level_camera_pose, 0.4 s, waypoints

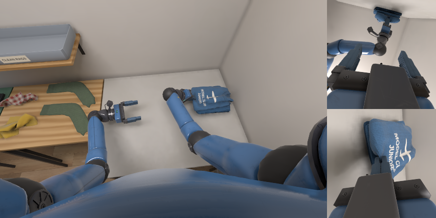R 192 789 521, 71 63 31, 64 -77 7, 5. L -149 724 396, 96 10 26, -26 0 97, 94. Base. Camera 1641, 0 87 49, 100 0 0
R548697380571563531564423507005 L463681349596510526474500597094 B500500500

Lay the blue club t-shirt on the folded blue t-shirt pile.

R548699380571563531564424507007
